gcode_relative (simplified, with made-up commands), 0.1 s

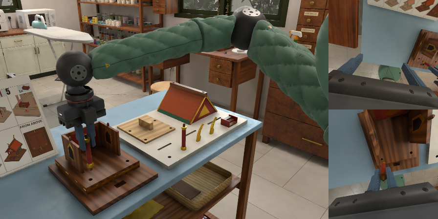R 716 45 158, -1 -1 -100, 3 -100 1, 18. L 757 327 276, 0 0 -100, 0 -100 0, 110. Camera 89 321 548, 68 -61 -41, -67 -74 -1

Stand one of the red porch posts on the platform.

T1 G91 G1 X-0.1 Y0.7 Z-5.4 A0.0 B0.0 C0.0 S0.2
T2 G91 G1 X0.3 Y-0.3 Z-0.1
